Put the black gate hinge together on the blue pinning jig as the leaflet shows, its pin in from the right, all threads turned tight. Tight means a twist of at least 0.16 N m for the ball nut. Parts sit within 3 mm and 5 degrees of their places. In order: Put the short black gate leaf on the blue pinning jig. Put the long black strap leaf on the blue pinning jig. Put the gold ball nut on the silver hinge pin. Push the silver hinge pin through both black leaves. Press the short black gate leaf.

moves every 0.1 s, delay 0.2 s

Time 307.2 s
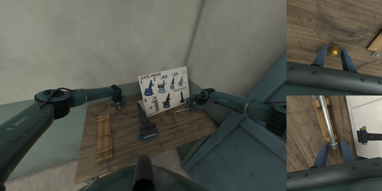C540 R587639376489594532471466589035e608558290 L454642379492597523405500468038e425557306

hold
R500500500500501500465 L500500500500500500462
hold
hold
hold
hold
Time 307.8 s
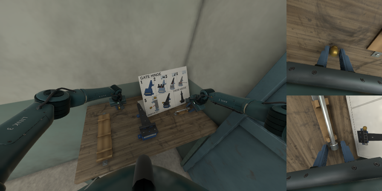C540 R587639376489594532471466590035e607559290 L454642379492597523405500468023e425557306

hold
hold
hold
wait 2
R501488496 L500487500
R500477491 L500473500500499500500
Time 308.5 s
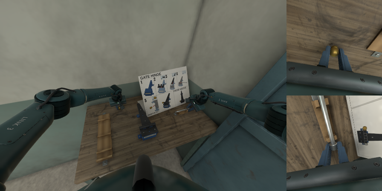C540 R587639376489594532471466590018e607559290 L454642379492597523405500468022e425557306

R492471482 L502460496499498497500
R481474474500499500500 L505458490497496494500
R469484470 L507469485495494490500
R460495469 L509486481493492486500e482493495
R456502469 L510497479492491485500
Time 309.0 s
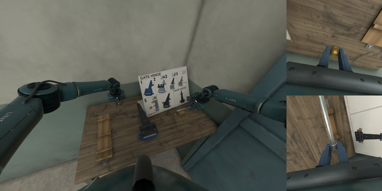C540 R583629369490594533471466589018e615552284 L455628377495598522406503465022e419548306

R456502469500499501500e501497499 L511498479492491485500
R459501469 L511498479492491484500
R462500472 L511498480493491484500
R470502478499499500500 L511499479493491485500
R479501485 L511498479492491485500
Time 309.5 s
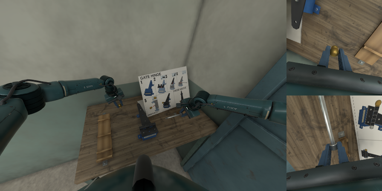C540 R562628353489594533470465589018e617550282 L460624367519598510416521449022e409548302

R489501492 L511498480492491484500
L511498480492491484500
L511497480493491485500
L511496480493491485500
L510497480492491485500
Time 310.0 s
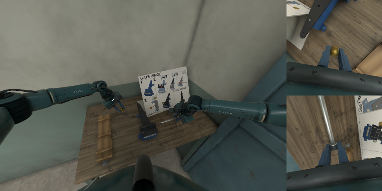C540 R553629345489594532469466589018e615551284 L466623356545589502435534432022e400552295

L510497480492491485500
L510496481493491485500
L510496481493491484500
L510496481492491484500
R500499500 L509496481492491485500
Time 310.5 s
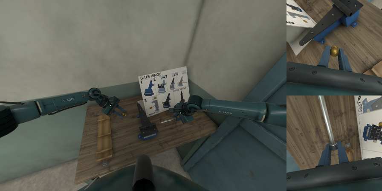C540 R553629345489594532469466589018e615551284 L472621345567574501458539418022e392558287

L509496481493491485500
L509496481493491485500
L509496482493491484500
L509496482493491484500
L509496482492491485500
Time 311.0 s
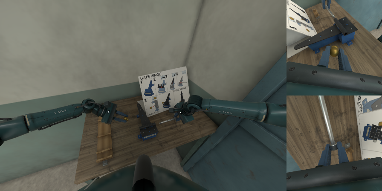C540 R553628345489594532469466589018e615551284 L477619335585553505483535408022e385565277

L509496483492491485500
L509497485493491485500
L509499487493491484500
L510503492493491484500
L510506496493491485500
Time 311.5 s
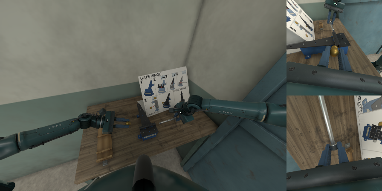C540 R553628346489594532469466589018e615551284 L482617326595529515508523403022e382573266

L510508500493491486500e512526487
L510509502493492486500e514525489
L508507502495494489500e513522490
L505505501497496493500e509516492
L502503501498497497500e505507496
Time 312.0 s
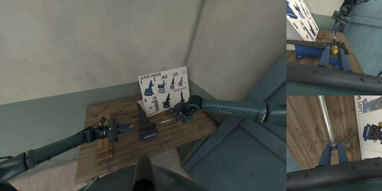C540 R553628345489594532469466589018e615551284 L487620324596506528528505404022e387587258

hold
L500500500500500500500
L500500499
L500499500497500498500
L500499500479500493500
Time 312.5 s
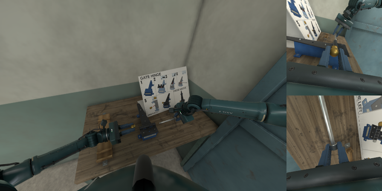C540 R553628346489594532469466589018e615551284 L488621325595500532532500405022e390591256

L500500500460500486500
L500500500451500483500
L500500500449501483500
L500499500449501483500e495487514
L500500500449500483500
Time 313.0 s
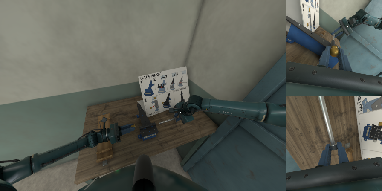C540 R553628345489594532469466589018e615551284 L488621324595500532528451417022e389589258

L500500500448500483500
L500499500452500483500
L500499500470500489500
L500500500489500496500
hold
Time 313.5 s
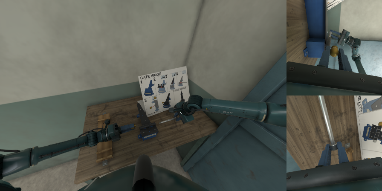C540 R553628345489594532469466589018e615551284 L488621324595500532503400492022e387583264

hold
R499500500 L500501499500501500500
R497500499 L501502499500503500500
R495499499 L501502499500504500500
R494499499 L501502499500504500500
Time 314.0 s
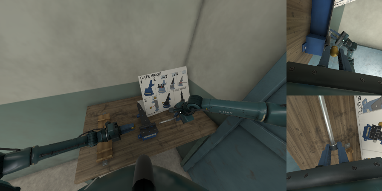C540 R552628346489594532469466589018e615551284 L488621324595500531499400503022e387582265

R494499500 L501503498500504500500
R494499499 L500503499500504500500
R495499499 L500503499500504500500
R495499499 L501503498500504500500
R494499499 L501502499500503500500
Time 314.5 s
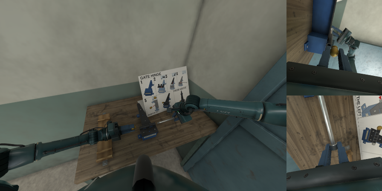C540 R549628345489594532469466589018e614552285 L489623324597500524499400503022e388582268

R494499498 L501502499500503500500
R494500498 L500503499500504500500e504497508
R495500499 L500503499500504500500
R495500499 L500502499500504500500
R495500498 L501503498500504500500
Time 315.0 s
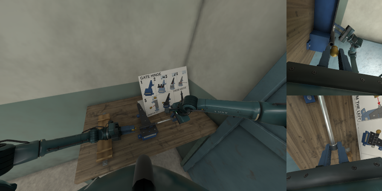C540 R546628344489594532469466589018e613552287 L489624323598500518499400503022e390581271

R494499498 L501503498500504500500
R494499498 L501503499500504500500
R495499498 L500502499500504500500
R495500498 L500503499500503500500
R496500499 L501502499500502499500
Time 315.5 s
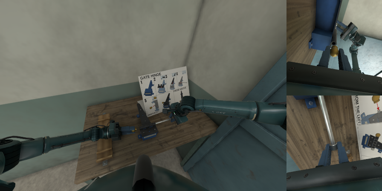C540 R544628343489594532469466589018e612552288 L489626322599500510500400503022e392581274

hold
L500500500
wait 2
R494500498
R483500495
R473500492
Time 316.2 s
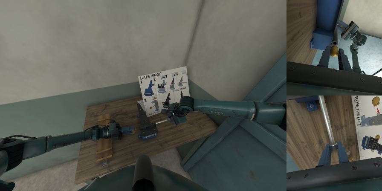C540 R542628343489594532469466589018e611553288 L489627322600499508499400503022e393581275

R467500490
R467500490
R469500491
R475500493501500500500
R483500495
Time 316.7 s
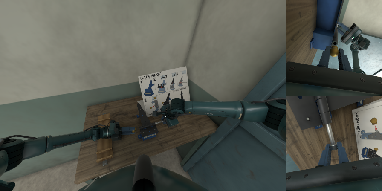C540 R529628339489594532469466589018e603555294 L489627322600499508499400503022e393581275

R494500499
R501500501500500500500
R501500501
R499500501
R497500500
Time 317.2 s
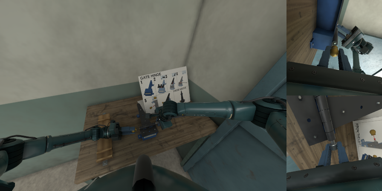C540 R523628336489594532469466589018e599557297 L489627322600499508499400503022e393581275

R495500499
R495500499
R496500499
R497500500
R498500500
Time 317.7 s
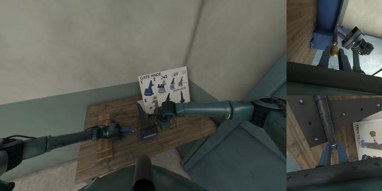C540 R521628335490594533469466589018e598557297 L489627322600499508499400503022e393581275

hold
hold
R497500500
R495500499
R495500499
R496500499
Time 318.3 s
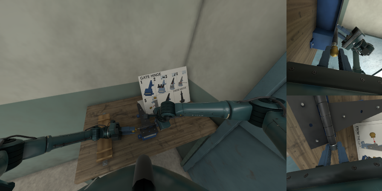C540 R520628335490594532469466589018e597557298 L489627322600499508499400503022e393581275

R495500499
hold
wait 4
L500500500
L502500501
L504500502
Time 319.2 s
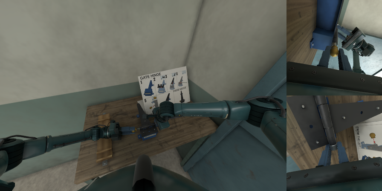C540 R519628335490594533470466589018e596557298 L489627322600499508499400503022e393581275

L504500502
L504500502
L504500502
L505500501
L504500501
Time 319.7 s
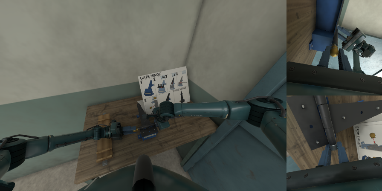C540 R519628335490594533470466589018e596557298 L491627323600499508499400503022e394582276

L503500501500501500500
hold
L500500500500500500500
R496500499
hold
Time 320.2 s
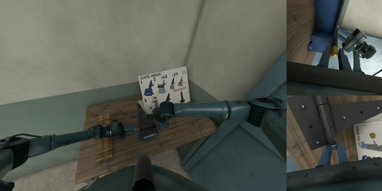C540 R519628335491594533470466589018e596557298 L492627324600499507499400503022e395582277

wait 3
L500500500501500500500
L500500499506500502500
L501500500514500505500
R496500499 L501500500518500506500
L501500500519500506500
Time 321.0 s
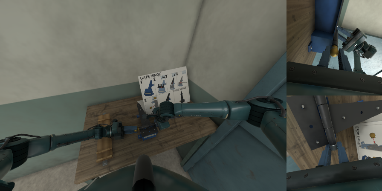C540 R519628335490594533470466589018e596557298 L492627323600500508500400499022e395582276

L502500500519500506500
L502500500519500506500
L501500500519500506500
L501500500520500506500
L501500500520500506500
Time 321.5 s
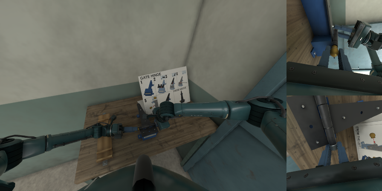C540 R519628335490594533470466589018e596557298 L493627323599509509512407466022e392581275

L502500500519500506500
L502500500519500506500
L501500499519500506500
L501500499519500506500
L502500500519501506500
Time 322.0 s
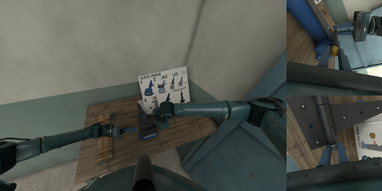C540 R519628335490594533470466589018e596557298 L493627324598517514522427436022e390581272

L502500500519501506500
L502500500519500506500
L501500499519500506500
L501500499519501506500
L502500499513501504500
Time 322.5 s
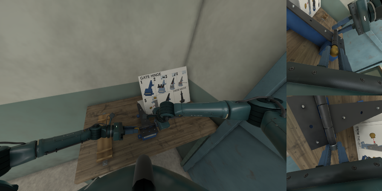C540 R519628335490594533470466589018e596557298 L492627324595523521529456415022e389582269

hold
hold
L499500499
L498500498
hold
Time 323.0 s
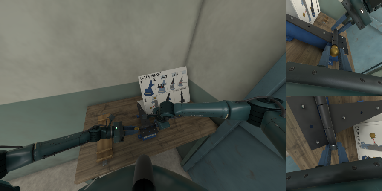C540 R519628335490594533470466589018e596557298 L492627324594525525531475408022e388583267

L498500498
R495500499
hold
L498500498500500498510
L499500498501499493500
L499500500503497487500
L500500501504496484500
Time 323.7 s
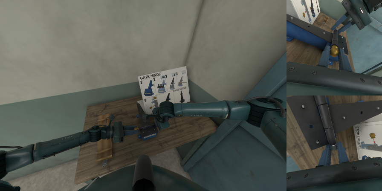C540 R519628335490594533470466589018e596557298 L492627323594524525531475408027e388583266

R495500499 L500500501500495484500
L500500501481496484500
L499500500462498484500
L499499500452500483500
L499500500449500483500
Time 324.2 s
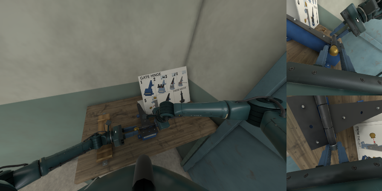C540 R519628335491594533470466589018e596557298 L492627323595501531529460413032e393595257

L499500501449500483500e495488514
L500500501453500485482
L500500500471500491500
L499500500495500498500
L499500500522500507500
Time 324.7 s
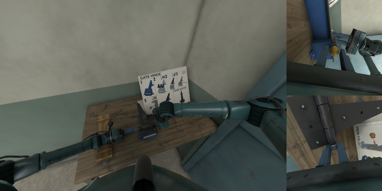C540 R519628335491594533470466589018e596557298 L492627324595500532507402479026e391589263

L499500499543500514500
L499500499552500517500
L499500499554500518490e505510488
L499500499554500518500
L499500499554501518500
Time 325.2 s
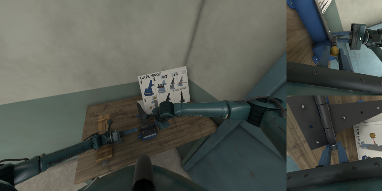C540 R519628335491594533470466589018e596557298 L492627324595501532520421442022e392592259

L499500499554501517500
L499500499554501517500e507511489
L499500498554501518500
L499500498550501517500
L499501498532501510500
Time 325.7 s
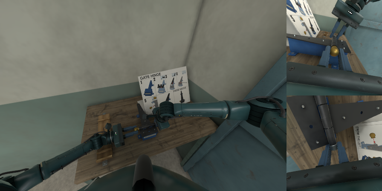C540 R519628335491594533470466589018e596557298 L492627324595501532532514406022e396598253

L499501498512501504500
hold
hold
L499500500500500500500
hold
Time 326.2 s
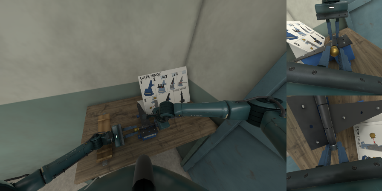C540 R519628335490594533469466589018e596557298 L493627324595500532525561425022e398601250

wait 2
L500500499498500499510
L500501498494501498500
L500501499476501492500
L499500500457500486500
L499500500448500483500
L500499500447500482500
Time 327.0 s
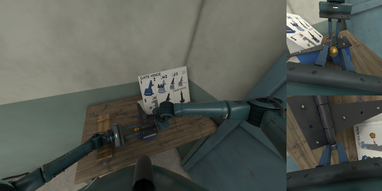C540 R519628335491594533470466589018e596557298 L493627324595501532529539413032e397600251

L500500501446500482500e493488514
L500500500446500482500
L499500501447500482500
L499500500447500482500
L499500501446500482500e495488514
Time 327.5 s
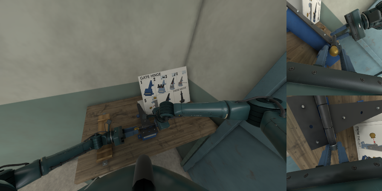C540 R519628335491594533470466589018e596557298 L493627324595501531526441424032e394595257

L499500500450500483482
L499500500470500490500
L500500500494500498500
L500500500521500508500
L500500500542500514500
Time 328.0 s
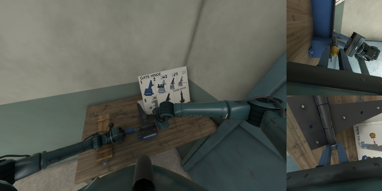C540 R519628335491594533470466589018e596557298 L493627324595500532504401487023e392590263

L500500500552500517500e504510489
L500500500554500518500
L500500500554500518500
L500500499554500517500
L500500499554500517500e507511488
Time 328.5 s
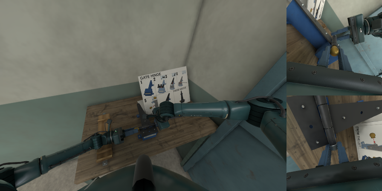C540 R519628335491594533470466589018e596557298 L493627324595501532527444421022e393594258

L500500499554501518500
L500500499553501518500
L500500499550501516500
L500500498532501510500
hold
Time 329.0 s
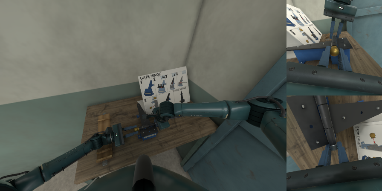C540 R519628335490594533469466589018e596557298 L493627324595501532529543414022e397599251

hold
hold
L499500500500500500500
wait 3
L500500499498500499510
L500500499494501498500
L500500499476501492500
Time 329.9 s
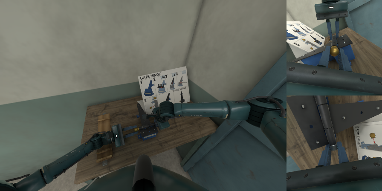C540 R519628335490594533469466589018e596557298 L493627324595501532525561425022e399601249

L499500500457500486500
L499501500448500483500
L499500500447500482500
L499500501446499482500e492488513
L499500500446499482500
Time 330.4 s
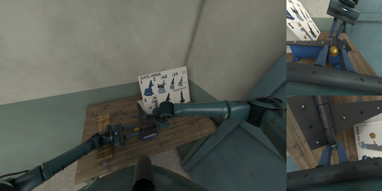C540 R519628335491594533470466589018e596557298 L493627324595501531531509405032e396599253

L499500500446500482500
L500500500447500482500
L500500501447500482500
L500500500451500483481
L499500500469500490500e497492510
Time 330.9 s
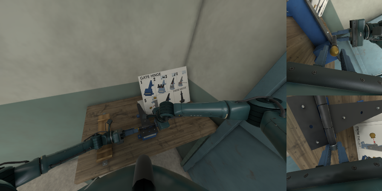C540 R519628335491594533470466589018e596557298 L493627324595501532519419445032e393593259

L499500500493500498500
L499501501522500507500
L499501500543500514500
L499500500552500518500
L499500500554500518500
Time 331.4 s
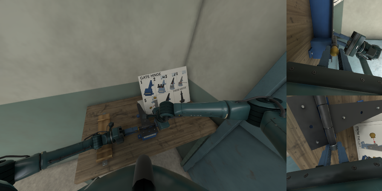C540 R519628335491594533470466589018e596557298 L493627324595500532509404475022e392591262

L499500500554500518500e506510489
L499500500554500517500
L499500500553500517500
L499500499553500517500
L499500499554501518500e507510489
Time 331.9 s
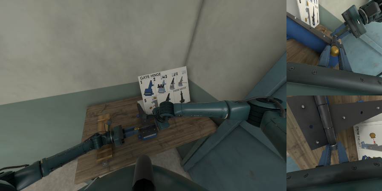C540 R519628335490594533470466589018e596557298 L493627324595501532531473409022e395596255

L499500499550501517500
L499500499532501510500
hold
hold
L499500498500500500500
